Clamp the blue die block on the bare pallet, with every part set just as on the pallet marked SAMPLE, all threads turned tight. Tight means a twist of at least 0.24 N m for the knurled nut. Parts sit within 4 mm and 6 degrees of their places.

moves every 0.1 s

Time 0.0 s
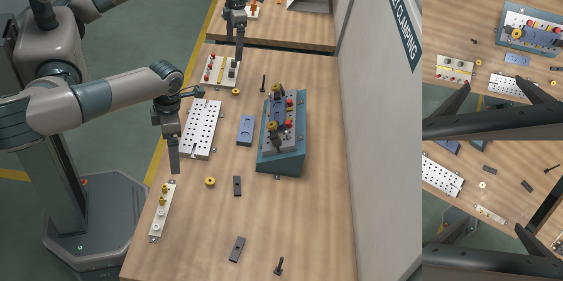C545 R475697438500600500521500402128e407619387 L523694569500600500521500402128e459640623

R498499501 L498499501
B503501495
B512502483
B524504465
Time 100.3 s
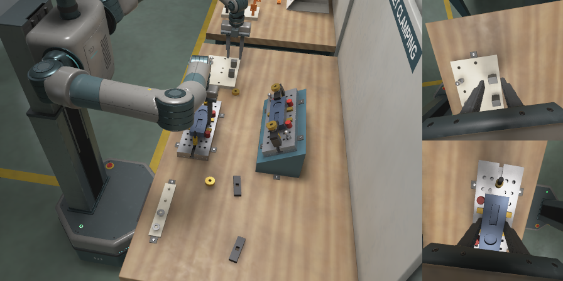C545 R492755533500600500401500517058e477667452 L529749638500600500599500483046e464665692

hold
R499494499
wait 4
R498494499
hold
hold
R498494500500500500510 L498500500
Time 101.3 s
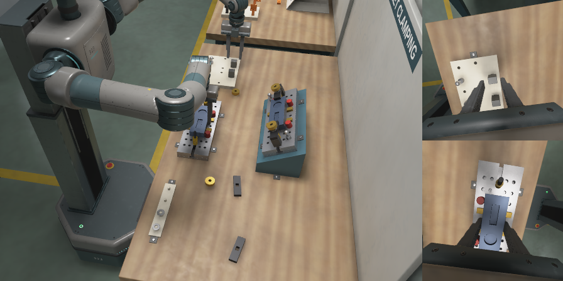C545 R492755533500600500401500517058e477667452 L529749638500600500599500483046e464665692

R498499500 L499504500500499500500
L499510501500498500500
L500517500
R500501499 L500520499
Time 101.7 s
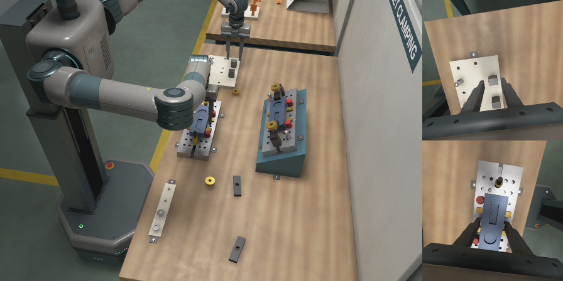C545 R492755533500600500401500517068e477666452 L529752638500600500599500485046e465666692

R499493499 L499518499
R498484498 L499514499
R499473495 L499508499
R502467490500500499476 L498503499500500499460
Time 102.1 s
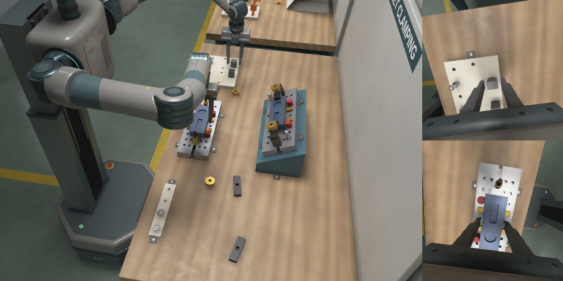C545 R492751533500600500401500517068e476664451 L529758638500600500599500485046e466668691

R509466477 L498500499500500499460
R515469463500499500500 L499499499500500500469
R522475450500498500500
R525482442500496500500 L499497499
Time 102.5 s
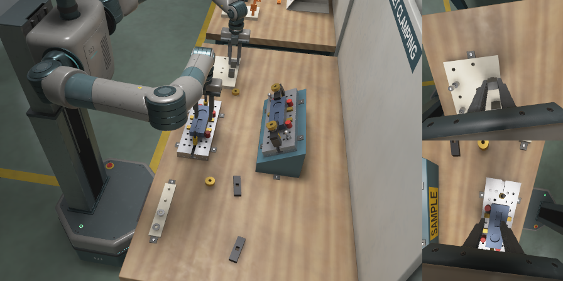C545 R497741523501600500401501516044e471659443 L529758638500600500599500485028e466669691

R527490438500496500500e476500460 L499490499
R528496437500496500500e477502464 L498481497
R528500436500496500500e478505467 L494471490
R528503435500496500500e479507470 L490466481
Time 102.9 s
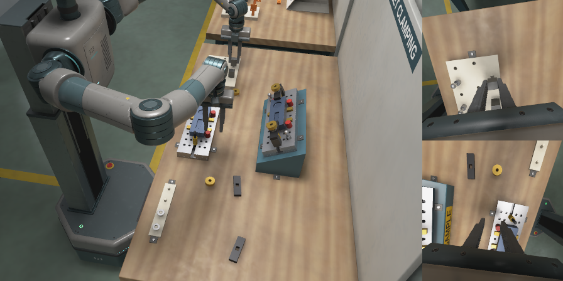C545 R506739503500600501401500511044e464659430 L528754638500600500599500485028e465667692

R528504435500496500500 L484466467
R529504434499496500500 L479469454
R529504435499496499500 L474475444e519484480
R528504436499496499500 L472480439500501500500e523483475
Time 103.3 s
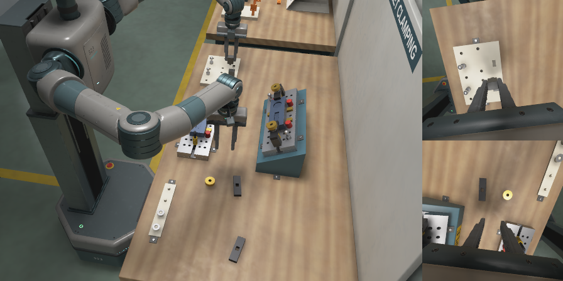C545 R516740482500600501400500506044e457662421 L523744625500600500599500485028e468663689

R526506441500496499500 L470483438
R522509447500496499500 L470485437
R517517460499496499500 L470485438
R511525473499497499500 L470486437e529486461
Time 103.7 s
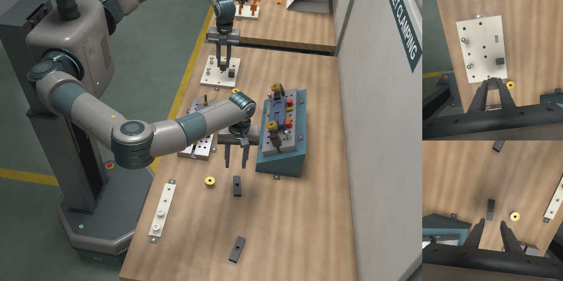C545 R525743464500600501400500502044e454665417 L514739604501600501599500484028e476658679

R506533486 L470486438e529484457
R502537494 L471486438499501500500e528483454
R500534498 L471486438
R499529500 L472487440
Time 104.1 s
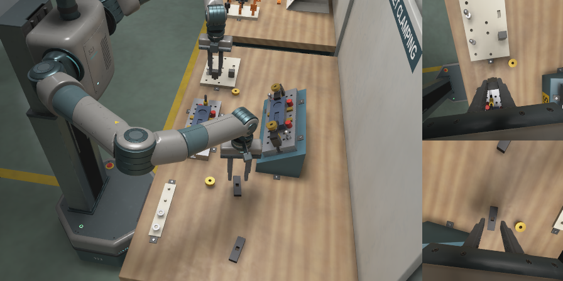C545 R526755461500600500400500500044e454671417 L505735584501600500599499484028e485652665

R499517500 L474494448
L479502458
L486516473
R499499501 L492526485e511513481
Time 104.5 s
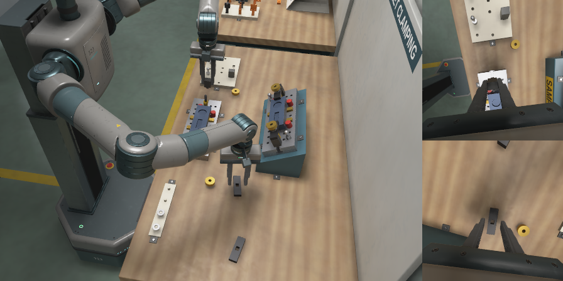C545 R526760461500600500400500500044e455674417 L498735568500600500599500484028e492651652

L496534495e508518489
R499499501 L498537499
L499534500500501500500
L499528501
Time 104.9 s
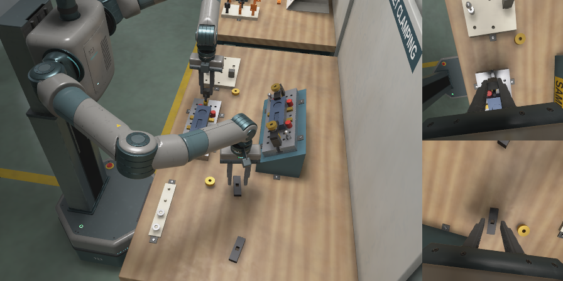C545 R526760461501600500400501500044e455674417 L498747567500600500599500484028e495657649

L499517500
hold
hold
hold
hold
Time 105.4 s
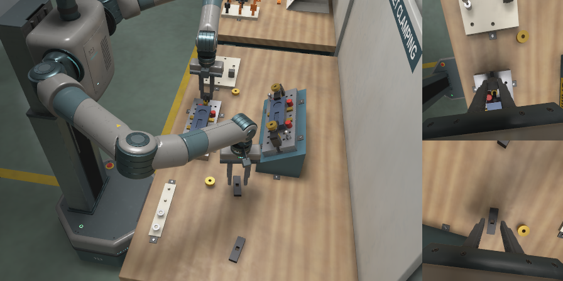C545 R526760461501600500400501500044e455674417 L498752567500600500599500483028e496660648

hold
L499499501
R500499502 L499499502
hold
L499499502
hold
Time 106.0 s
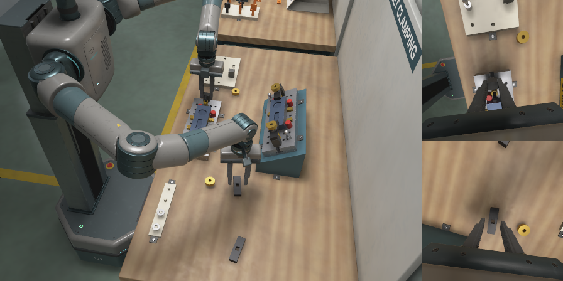C545 R527760461501600500400501500044e455674417 L498752567500600500599500483028e495660649

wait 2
L499500500
L500502500500499500500
L500504500
L500505500
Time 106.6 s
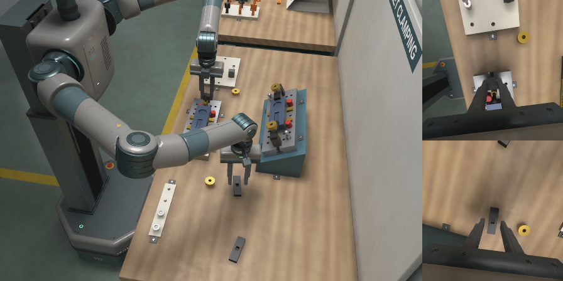C545 R527760461501600500400501500044e455674417 L498753567500600500599500484028e496660648

L499505500
L499506500
hold
L499502500
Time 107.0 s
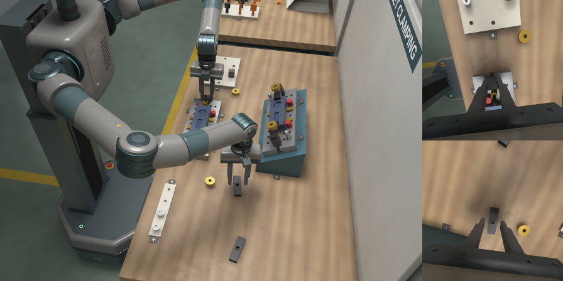C545 R527760461501600500400501500044e455674417 L498755567500600500599500484028e496662648

hold
hold
R498506500 L499500500499500500510
R498512500500500501500
R498517500
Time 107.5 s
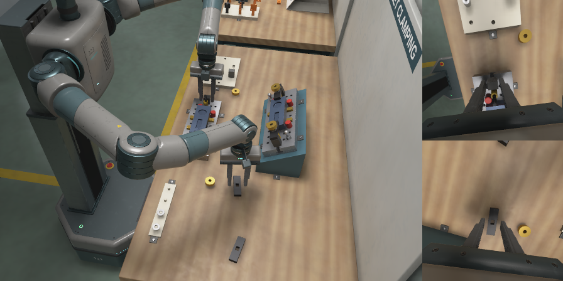C545 R526762461500600500400500500044e455675417 L498755567500600500599500484038e496662648

R499516501 L499498501
R499511501 L499490501
R499505501500500500460 L499481501
R499500501500500499460 L499470500
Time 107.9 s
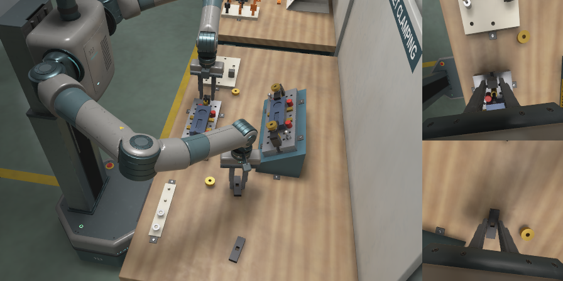C545 R527766461499600500400499500025e456677418 L498752567500600499599500484038e495661649

R498499500500500500470 L498464501e495476501
L498462505e493475506
R499497500500500500500 L498463511
R499490501 L498469524
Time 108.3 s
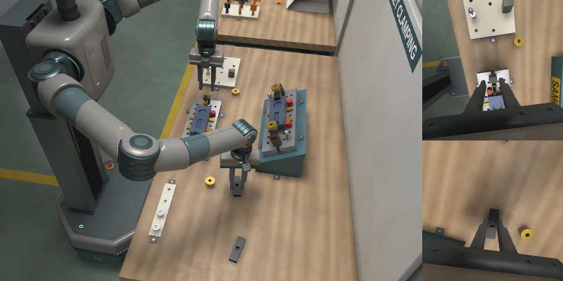C545 R526766461499600500400499500026e456677418 L498740569500600499599500484038e493653651

R499480501 L497476537
R499468501e501483501 L496484552
R499460501 L494488562
R500456501 L494490568501500500500
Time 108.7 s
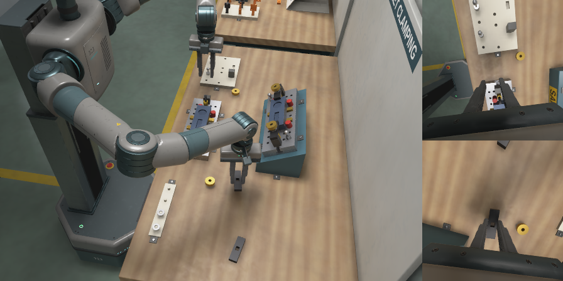C545 R526756461500600500400500500026e455673417 L496735585500600499599500484038e485652666

R499456502 L494491570e456508561
R497460508 L495491570e452508559
R494465517 L495492570e449512556
R490475531 L494492568e449514550
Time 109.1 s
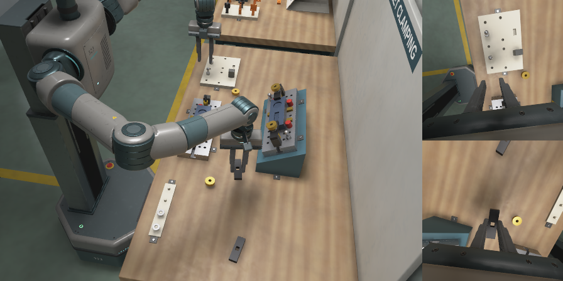C545 R525744464500600500400500500026e454666417 L495732608500600499599500484038e469655686

R487482543500501500500 L494493565e449517546
R483488555500502500500 L495495558e455515536
R481491562500504500500 L496499549
R479493567500504500500 L497506536
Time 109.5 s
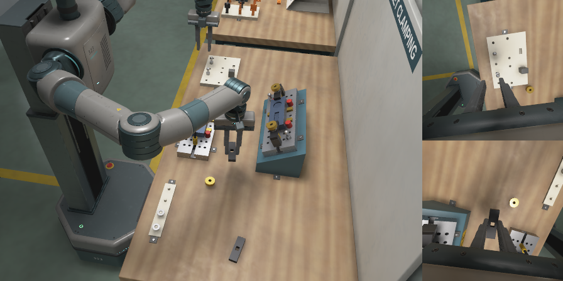C545 R520740482500600500400500503026e458662422 L493731627500600499599500484038e452660700

R479494568500504501500 L498510524
R479494569500504501500e524492534 L498510513
R479493568501504500500e525491538
R478493568501504500500e524491540
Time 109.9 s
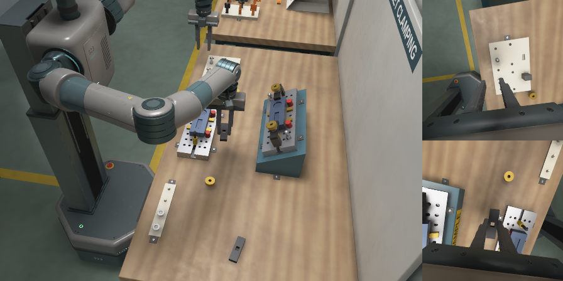C545 R514739505500600499400500508026e466660433 L493734632500600500599500484038e447663703

R478493568501504500500e524493543
R478493568501504500500e524493547
R478493569500504500500
R478494568500504500500
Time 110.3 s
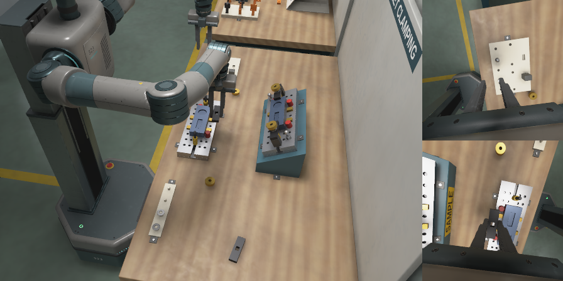C545 R507737527500600499401500512026e473657447 L493734632500600500599500484038e447663703

R478494568500504500500
R480494564501504500500
R481494560
R484497552
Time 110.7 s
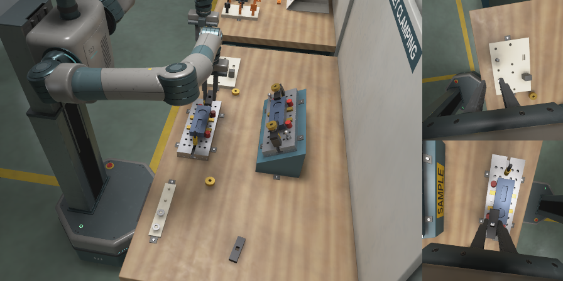C545 R500735548499600500401500516026e479655465 L493734632500600500599500484038e447663703

R485502544
R489508533
R492513522
R496511511
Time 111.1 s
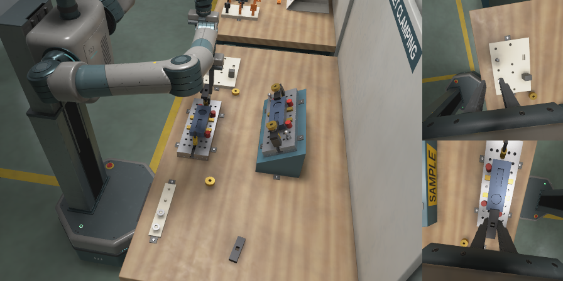C545 R497738559500600500401500516026e482657476 L493734632500600500599500484038e447663703

hold
hold
R498499499
hold
hold
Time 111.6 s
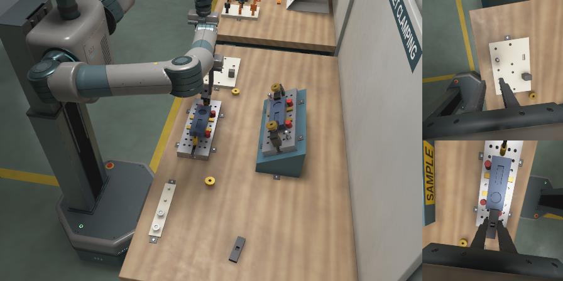C545 R497740560500600500401500516026e482658477 L493734632500600500599500484038e447663703

hold
hold
R499498498 L499498498
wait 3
R498499499
L498499499
